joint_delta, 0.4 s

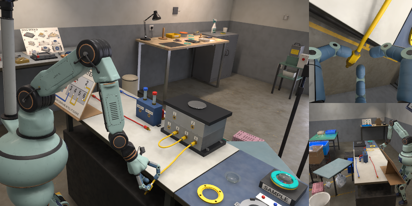R joints 65 43 120 142 25 -116, 256 -484 853, 41 -42 -81, -4 -90 44, 36, tips 0 -26 133, 22 13 132, -23 13 133. Torso joints 298. Base. Camera -357 -1106 1612, 63 66 -40, 74 -67 7

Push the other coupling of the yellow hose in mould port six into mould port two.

R494522474500494506501i501500500m500500500 B500500500
